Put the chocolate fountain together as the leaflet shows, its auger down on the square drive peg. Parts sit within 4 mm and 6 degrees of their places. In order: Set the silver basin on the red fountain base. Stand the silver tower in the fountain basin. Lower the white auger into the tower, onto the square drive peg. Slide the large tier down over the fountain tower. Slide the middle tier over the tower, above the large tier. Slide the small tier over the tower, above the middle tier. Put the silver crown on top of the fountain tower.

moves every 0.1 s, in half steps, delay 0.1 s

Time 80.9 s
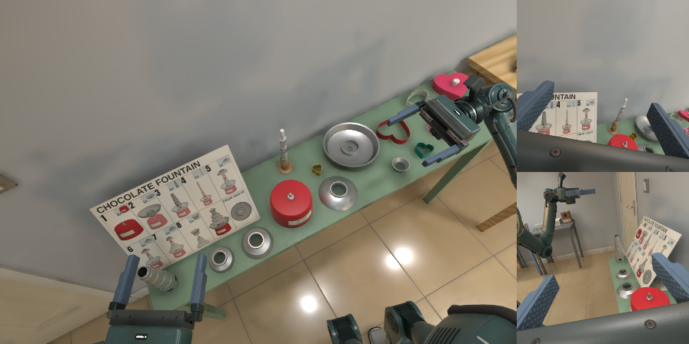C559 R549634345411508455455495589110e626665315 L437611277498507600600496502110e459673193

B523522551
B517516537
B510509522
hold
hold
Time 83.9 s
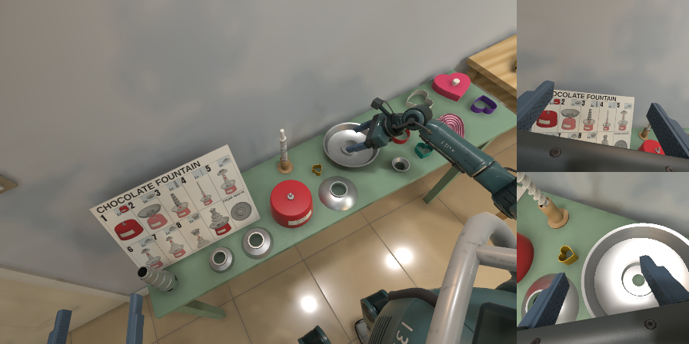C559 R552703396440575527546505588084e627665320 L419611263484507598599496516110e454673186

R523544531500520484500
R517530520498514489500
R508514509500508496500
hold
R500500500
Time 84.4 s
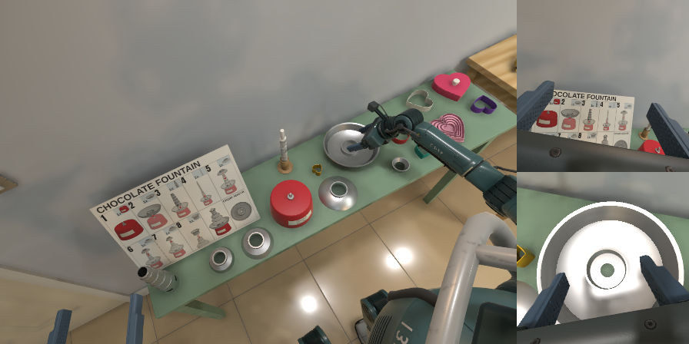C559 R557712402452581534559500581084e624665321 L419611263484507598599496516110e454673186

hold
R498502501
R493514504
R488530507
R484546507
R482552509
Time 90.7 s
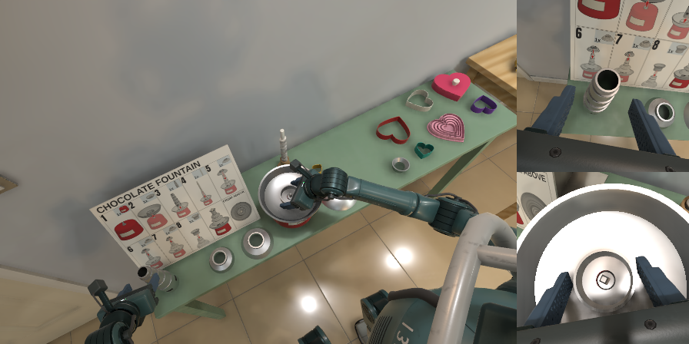C559 R494703348447581526544500590084e593676315 L396683285480578559594499533064e440661188

R503480501 L489542544489500497500
R504468500 L491530531495500499500
R507454496 L496514516
R509444495
R507452496
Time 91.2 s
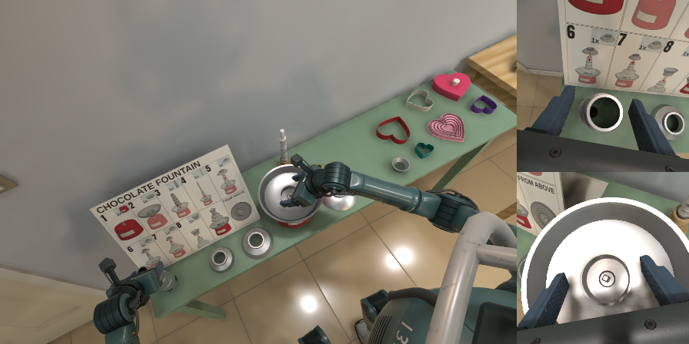C559 R495693348447581526544500590084e593674318 L394689292481582554594500533064e437661196

R503466498
R502484499
hold
hold
R500500500500500500460 L500500500500500500460
L500500500500500500460
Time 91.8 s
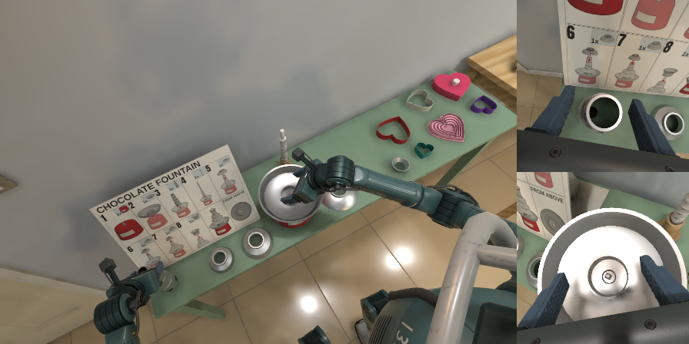C559 R495689347447581526544500590084e592673319 L394689292481582554594500533064e437661196

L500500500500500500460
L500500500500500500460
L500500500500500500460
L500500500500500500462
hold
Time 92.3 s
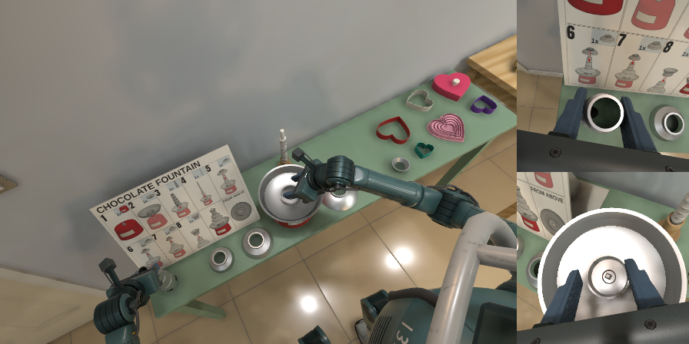C559 R495689347447581526544500590044e592673319 L394689292481582554594500533038e437661196

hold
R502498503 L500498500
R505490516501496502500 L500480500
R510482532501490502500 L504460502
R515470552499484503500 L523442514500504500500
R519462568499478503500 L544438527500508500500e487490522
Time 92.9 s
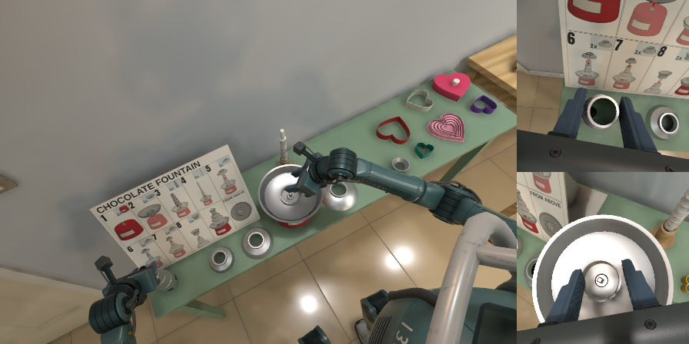C559 R497685354444580522538500593044e594669323 L396682293482582555595500532039e435658196

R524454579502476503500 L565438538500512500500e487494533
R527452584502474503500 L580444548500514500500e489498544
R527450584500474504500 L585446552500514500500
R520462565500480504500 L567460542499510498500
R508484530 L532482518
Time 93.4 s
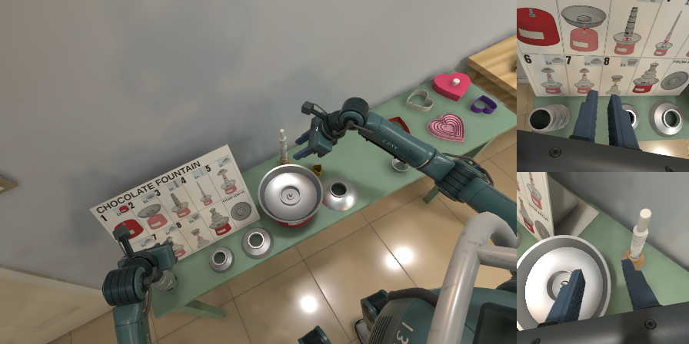C559 R504674374438578510516501599044e596658332 L415667304487582556598500522005e432657207

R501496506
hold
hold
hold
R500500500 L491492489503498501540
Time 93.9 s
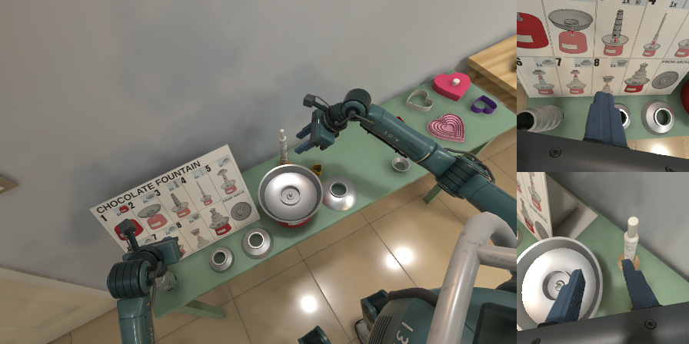C559 R504673375438578509516501599044e596657332 L416667305488582556598500522000e432657208

L480482475504496502540
L465478458505496501540
L453484444508494502540
L448504436511492503540e523508433
L448526436509492504540e536526439
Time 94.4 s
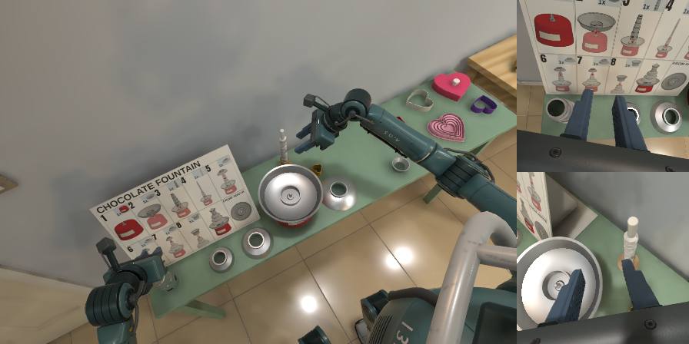C559 R504673375438578509516501599044e596657332 L406664293483578560596500526034e433655195

L454546442508492502500
L464554456505492501500
L475548470504494502500
L484536481
L493518492
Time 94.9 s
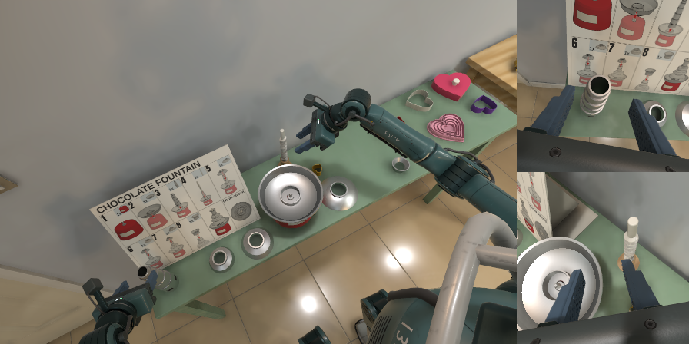C559 R504673375438578509516501599044e596657332 L398675282479574563595500531065e443663186

hold
hold
L499516510496500498500
L494532522491500496500
L489548532486500497500
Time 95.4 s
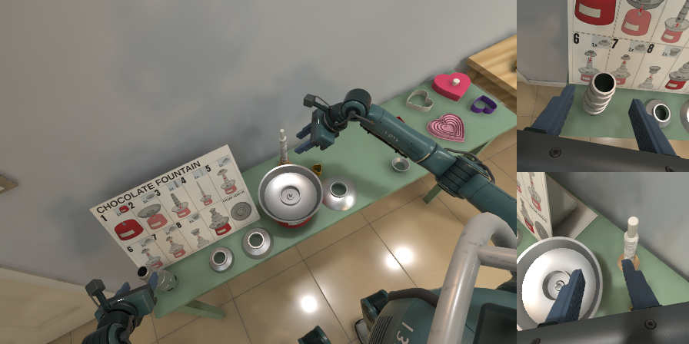C559 R504673375438578509516500599044e596657332 L397679284480577561595500531065e441662188

L488554538484500496500
L491546536488500496500
L493530527
L497516514
hold
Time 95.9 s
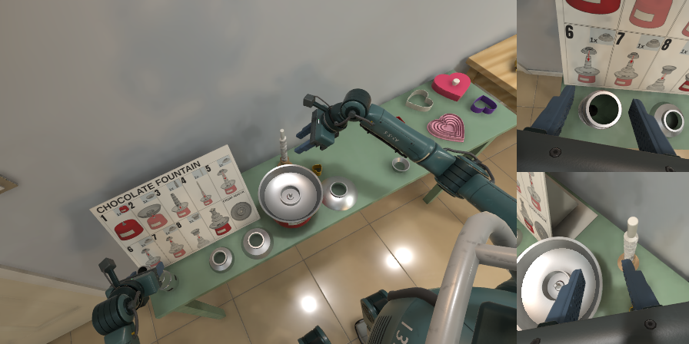C559 R504673375438578509516500599044e596657332 L394689292482582554595500531065e438662197

hold
hold
L501500502500500500460
L501500502500500500460
L500500500500500500460
L500500500500500500460
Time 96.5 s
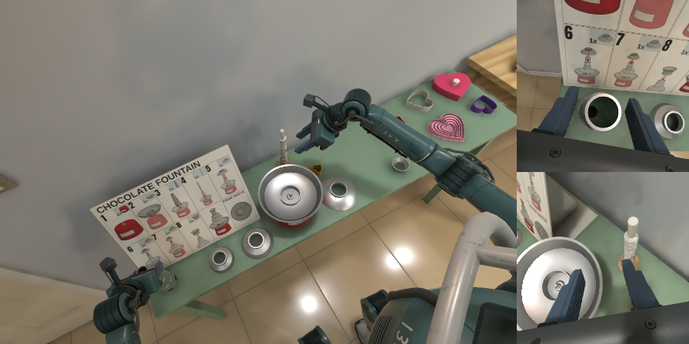C559 R504673375438578509516501599044e596657332 L395689292482582554595500531047e438662197

L500500500500500500460
L500500500500500500462
hold
hold
R502496508500498500500 L500488500
R508488521501492502500 L500470500
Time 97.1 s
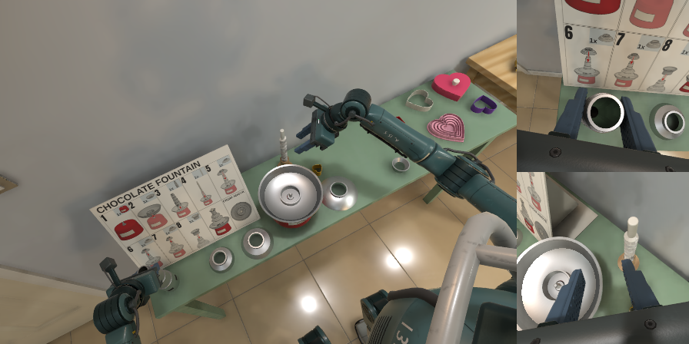C559 R504673376438578509515501599044e596657332 L395689292482582554595500531038e438662197

R513478537501488502500 L511450507500502500500e490490511
R517470553501484502500 L533436520500506500500
R516470551499484503500 L555434534500508500500
R515478540499488503500 L572440543500512500500
R508486525501492502500 L583444549500514500500
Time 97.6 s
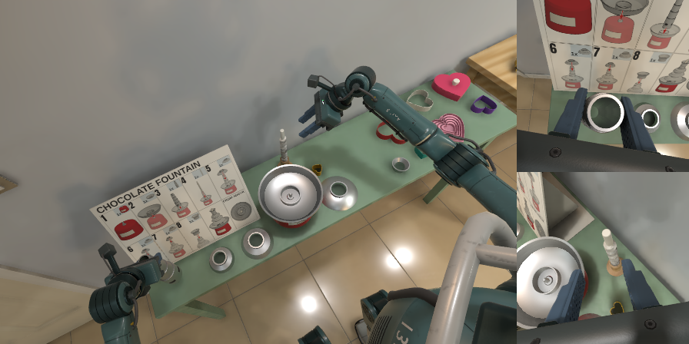C559 R508666387436577501503501600044e593648337 L405674298485582555597500526038e434659202

L586446551502514499500e492502553
L586446551502514499500e496504563
L586446551500514500500
L585446552500514500500
L586446551502514499500
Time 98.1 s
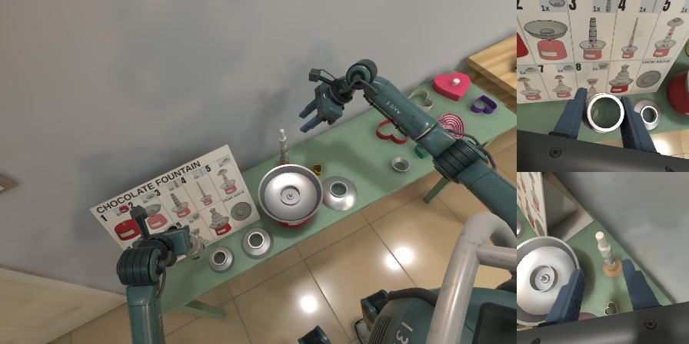C559 R508666389436577500501500600044e592647337 L428659312492582556599500513038e432658220

L586450551502514499500
L589454552500514500500e514492590
L592462552500514500500e514484582
L594472556502514499500e511476573
L596484555502514499500
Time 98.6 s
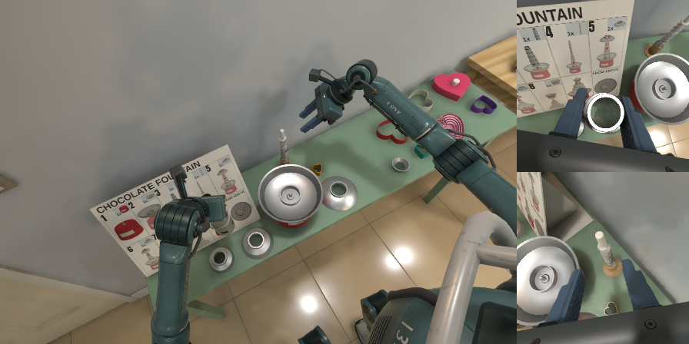C559 R508666389436577501501500600044e593647337 L452649326499582557600500501038e434654242

L598496556500514500500
L597504557500514500500
L598508558502514499500
L597508557502512499500
L597508554500512500500e556498562
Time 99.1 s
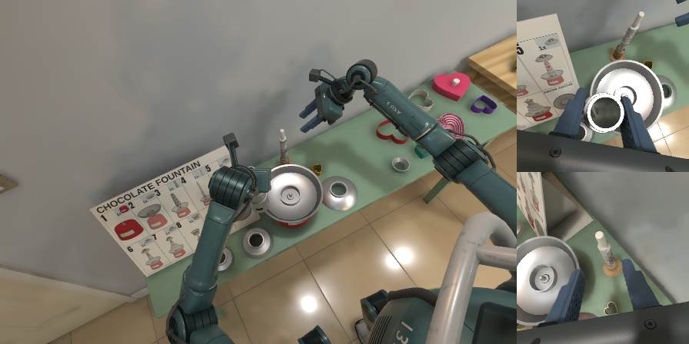C559 R508666389436577501501500600044e593647337 L478650341506582557599500489038e445652260

L591512551500512500500e556500555
L580516545500512500500
L556524532500508500500
L532530518
L511528507502502499500
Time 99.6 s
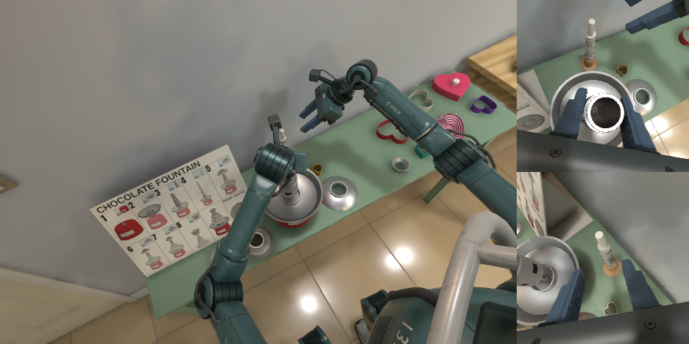C559 R508666389436577500501500600044e593647337 L496655352511582556598501480038e456653270

L503514501
hold
hold
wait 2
L498508497500500500504
L498516492
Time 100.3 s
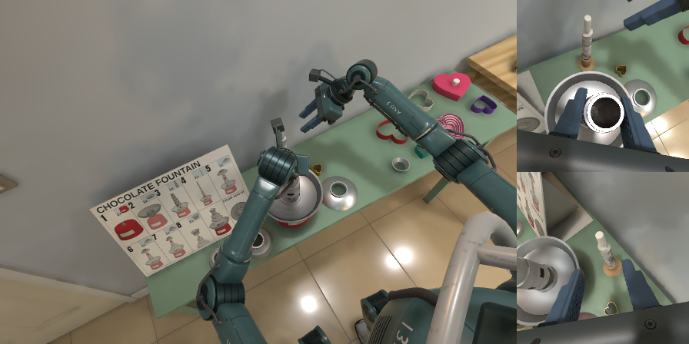C559 R508666389436577500501500600044e593647337 L496657352511582556598500480038e456654269

L499520494
L498520497
L499522498
L500524500
L500526500
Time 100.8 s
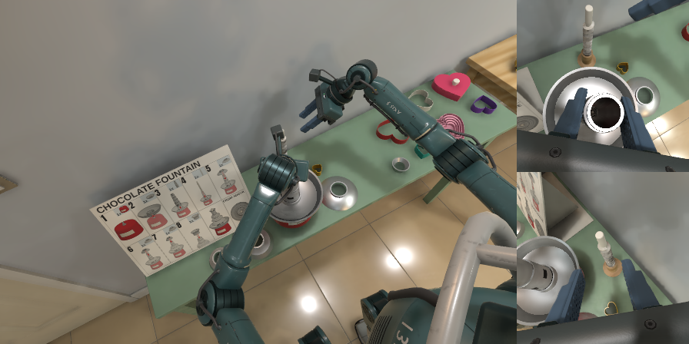C559 R508666389436577500501500600044e593647337 L496663351511582556598500480038e455657266

L500524500
hold
L500504500
L500504500
hold
L500504500499500498527
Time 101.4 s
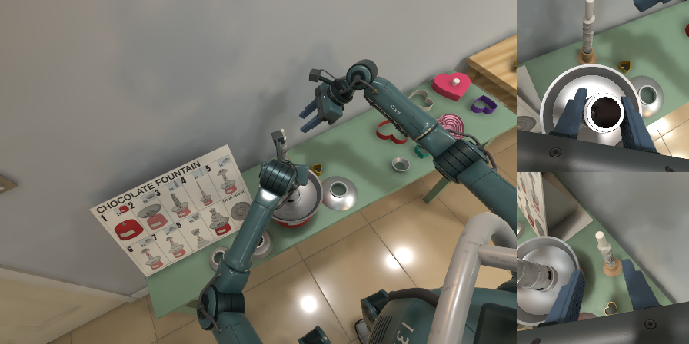C559 R508666389436577501501500600044e593647337 L496666351511582557598501480038e455659265

R491506501501500495500
R482512501500500488500 L500502500
R473518502499500479500 L500498500
R466522502499500475500 L499496498
R463526501500500472500 L496492486
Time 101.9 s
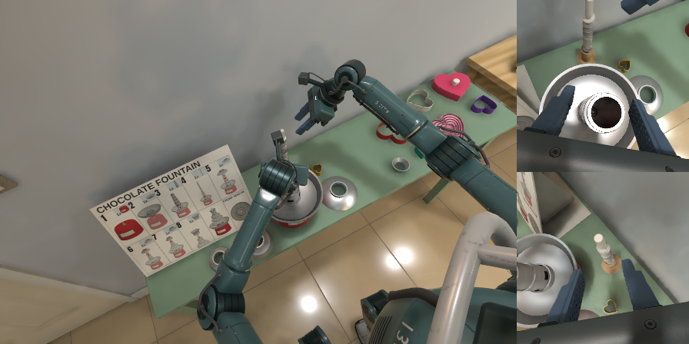C559 R503670389446584500501500600044e584642338 L496666351512582556598500480065e455659265

R463526501500500472500 L492486467
R466524502501500474500 L491482450
R469520500501500478500 L487478440
R472520500502500487500 L488480449e484506477
R475518501501502495500 L492486463
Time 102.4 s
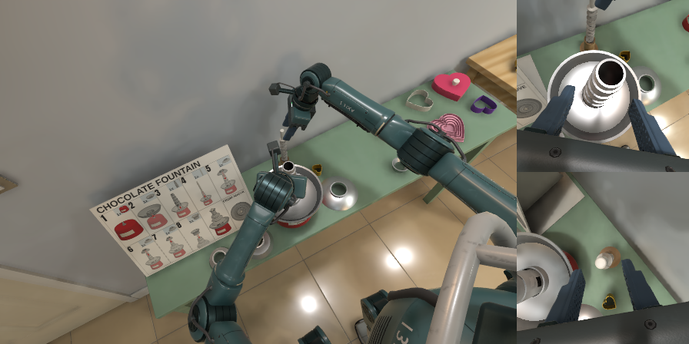C559 R494676389465594500501500600044e564630334 L493661339512582557598500480065e450660259

R487512501 L498494480498500501500
hold
R501500502500500500500
hold
hold
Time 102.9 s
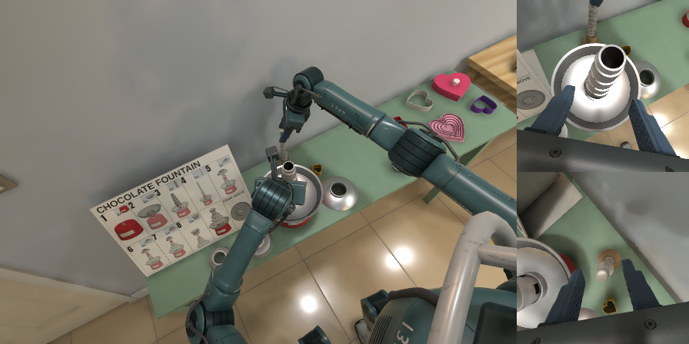C559 R492677389466594500501500600044e561627333 L493661336511582556598500480065e449660258

R500500500500500500460
R500500500500500500460
R500500500500500500461
hold
hold
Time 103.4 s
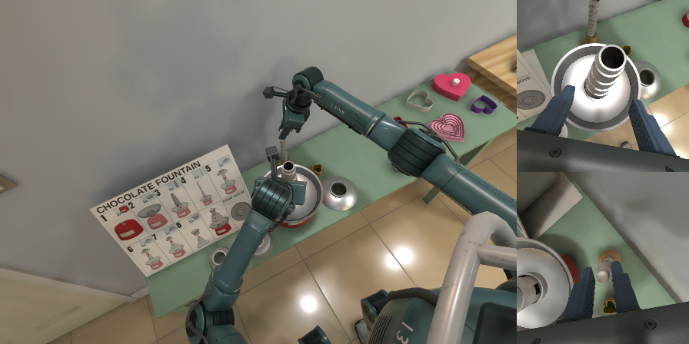C559 R492677389466594500501500600012e561627333 L493661336511582556598500480065e449660258

hold
R500498500 L497500499
R500482500 L480498491502494499500
R500462500 L461494481503488501500
R500442500 L437488468503482501500
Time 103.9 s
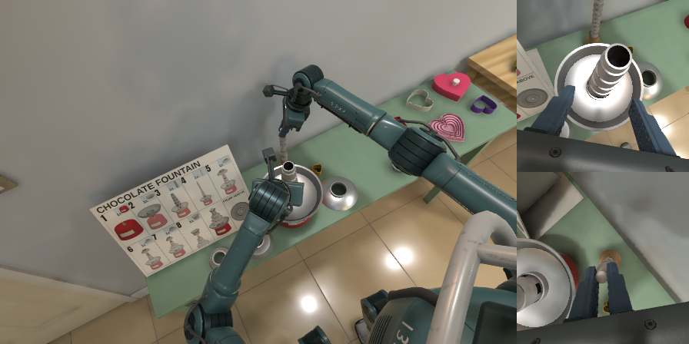C559 R492673389466594500501500600012e561626333 L489660334509581557599500484065e447660255

R500432500 L419486458503476501500
R501424497 L406484451503472501500
R501422495 L400482450503470501500e462496436
R502418487 L400484450504470500500e466496432
R501414478500502500500 L400484450504470500500e467492429
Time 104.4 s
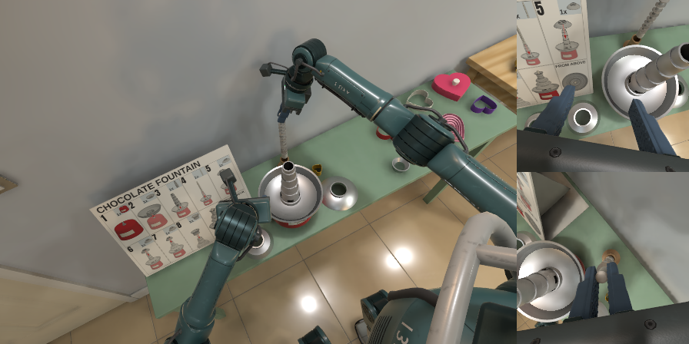C559 R492654388466594501502500600012e562617334 L465656322494579560600500509065e437659239

R500410465500504500500 L399482448504470502500e470486430
R502408457500504500500 L399482448504470502500
R504410451500504500500 L406484451503472501500
R504408451498504501500e501474502 L412486454503474501500
R504408451497504499500 L433488465503480501500
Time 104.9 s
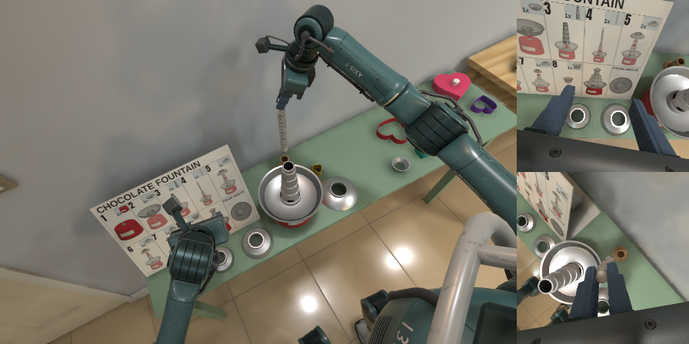C559 R493629377465594502506500600012e566611336 L439651308478577560594500535065e430655220

R503410450499506498500 L456492477501486502500
R503408450500506500500 L477496488500492500500
R503410447500504500500e509444492
R507420438500504500500e522442498
R511432428500506500500e529452501
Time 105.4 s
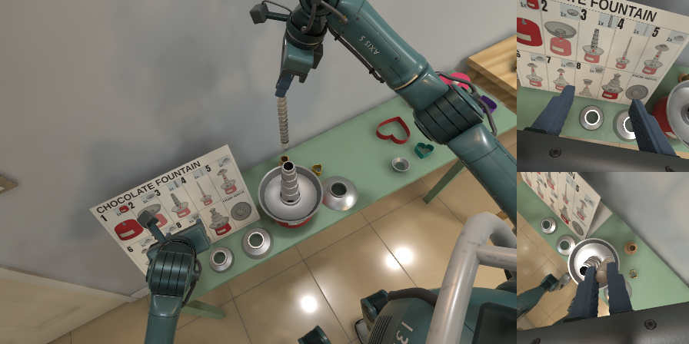C559 R494605363466594504511500599012e567598335 L433650305474577559591500541065e429653216

R511458428500506500500e531468505
R512478435e535478507
R511496449497502499500e532486507
R507508465497502499500e529490506
R504520479e527496507
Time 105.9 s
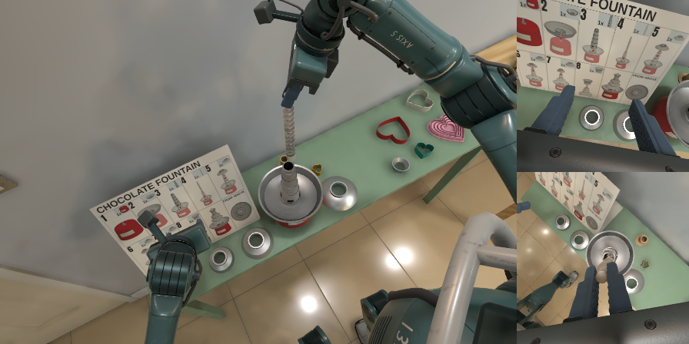C559 R497600347466594505514500599012e575592336 L433650305474577559591500541065e429653216

R502526487e523502507
R500520493e515506505
hold
hold
hold
R493506511500500500508
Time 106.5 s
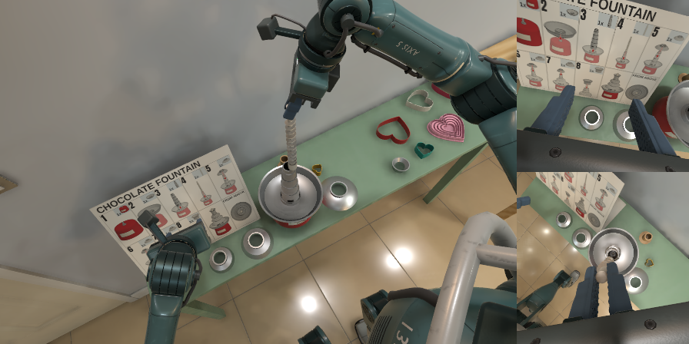C559 R497603345466594505514500599012e578592337 L433650305474577559591500541065e429653216

R486514520
R487522517
R492524510
R498520501503502501500
R500518496505502501500
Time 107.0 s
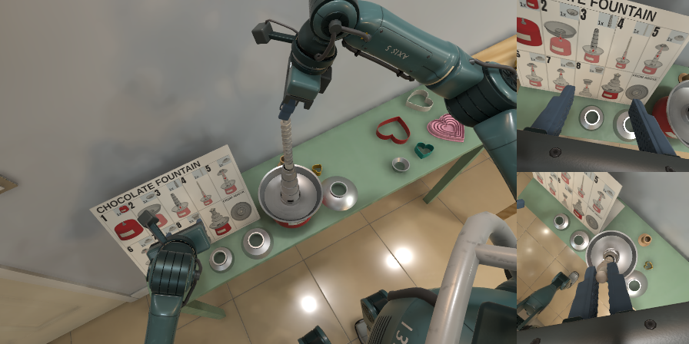C559 R495608348466594505515500599012e577595338 L433650305474577559591500541065e429653216

R500516493507500500500
R501518490507498500500
R500522493504500500500
R501524497
R500516500500500500500
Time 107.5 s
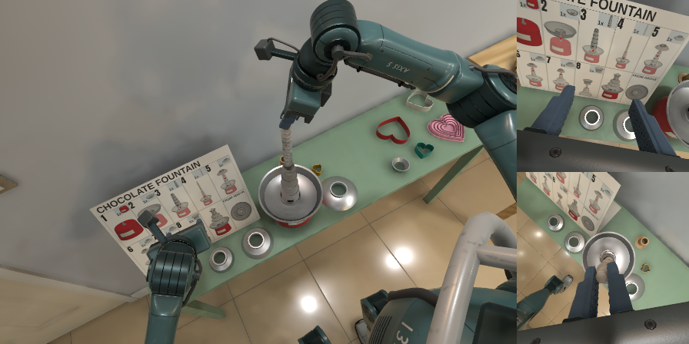C559 R495613346466594510515495599012e579598339 L433650305474577559591500541065e429653216

hold
hold
R500518504497500499500
R501540506496500500500
R501564509494500501500
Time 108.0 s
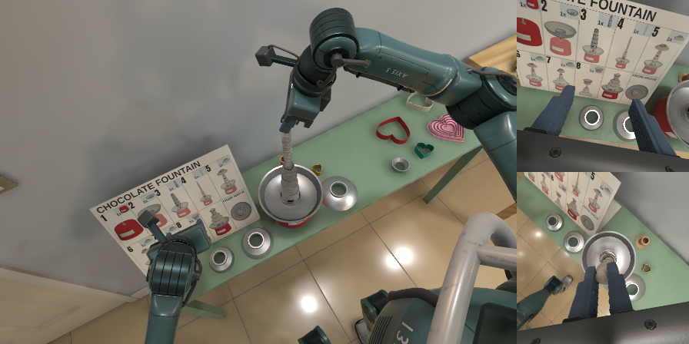C559 R495617347466594509515496599012e581601340 L433650305474577559591500541065e429653216

R502580508494500501500
R500594504
R499594503
R500590500
R500580500
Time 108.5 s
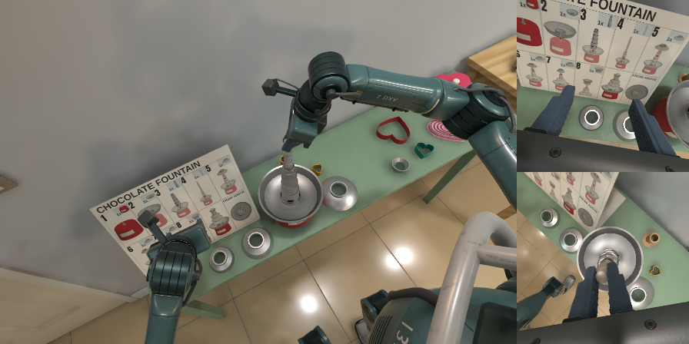C559 R495640348465594506515499599012e585615343 L433650305474577559591500541065e429653216

R500558500
R500540500
R500520500500494500500
R500512500500488500500
R500504500500482500500
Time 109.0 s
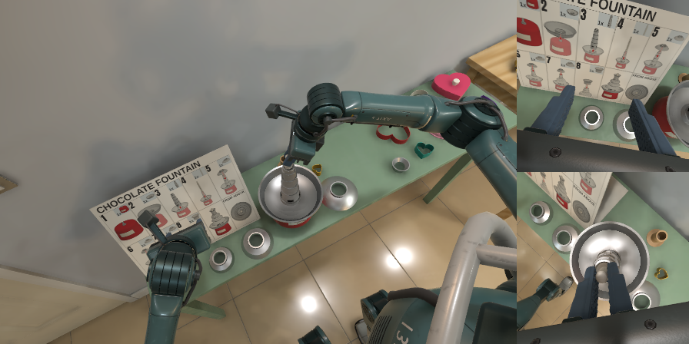C559 R495652348465594504512500599012e587620343 L433650305474577559591500541065e429653216

R500500500500476500500
R500500500500474500500
R500500500500476500500
R500500500502480499500
R500498500503484501500
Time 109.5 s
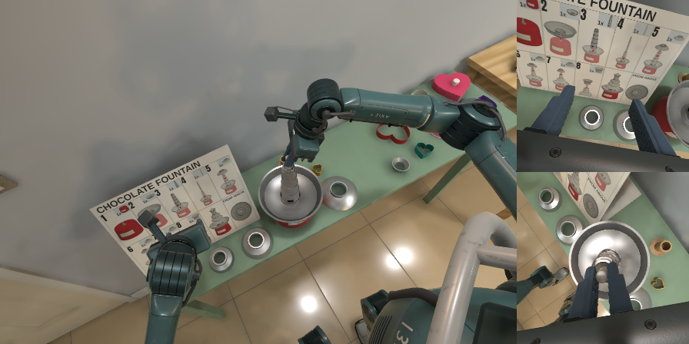C559 R495652348465594497491500600012e586620343 L433650305474577559591500541065e429653216

hold
hold
R500498500500500500500
hold
R500500500
R500500500500504500500
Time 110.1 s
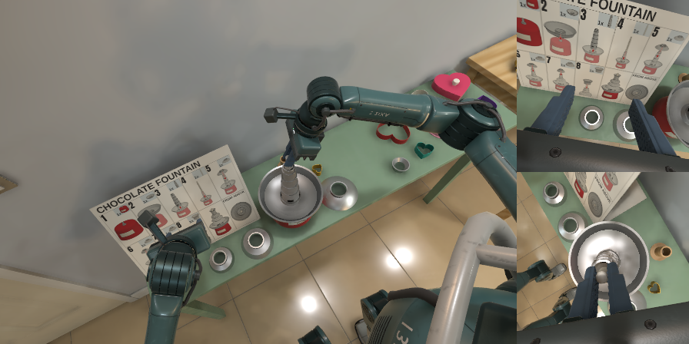C559 R495652348465594496486499599012e586621343 L433650305474577559591500541065e429653216

R500502500500508500500
R500502500500510500500
R500504500500510500500
R500510500500508500500
R500516500
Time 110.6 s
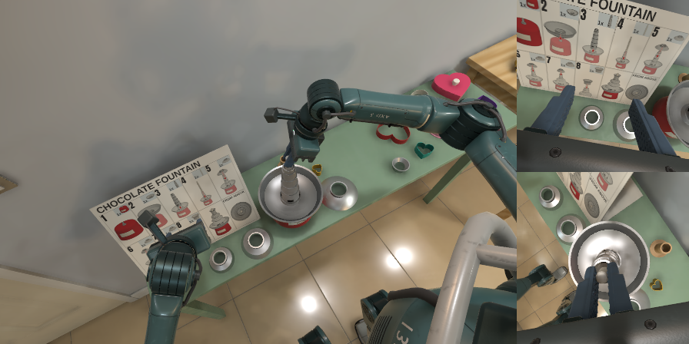C559 R495653348465594498493499600012e587621343 L433650305474577559591500541065e429653216

R500512500
hold
hold
R501504502499500498540
R501504502499500498540
R500502500500500500540
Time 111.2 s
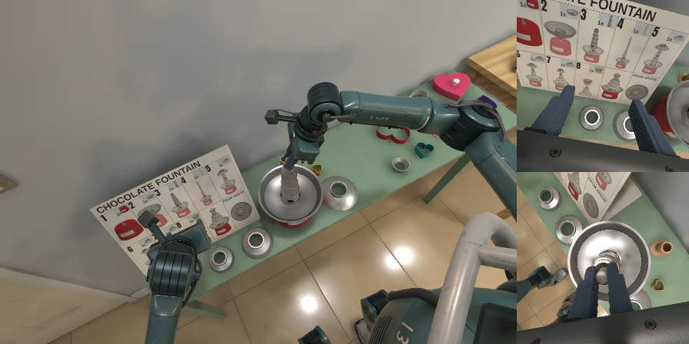C559 R495655348465594498494500600017e587622343 L433650305474577559591500541065e429653216

R502494499500500500540
R512480500502500499540
R520468502502500499540
R529462501501500502500
R533468501499502503500
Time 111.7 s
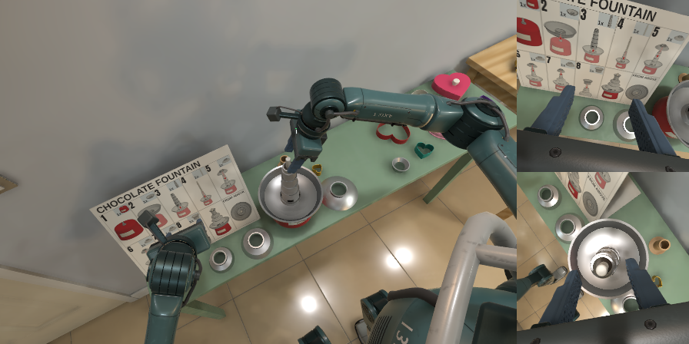C559 R498650348465594499494499600062e590619344 L433650305474577559591500541065e429653216

R537498504499506505500
R537532508501508509500
R542562512501512513500
R547578512503514517500
R551586511504514519500
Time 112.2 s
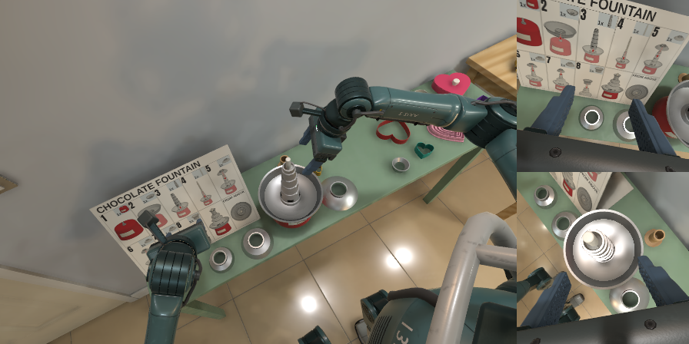C559 R509656350457590502502498600080e607627343 L433650305474577559591500541065e429653216

R554588512502516520500
R555586514501516518500
R555588514501516518500
R554588512501514518500
R554586512503514517500
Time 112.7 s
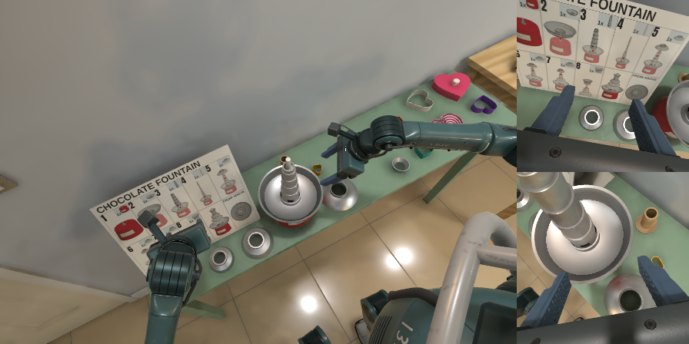C559 R523680353443581511516497599080e630640334 L433650305474577559591500541065e429653216

R555588514504516519500
R553584515502516520500
R552582513501514518500
R547574512502514515500
R536556509503510512500
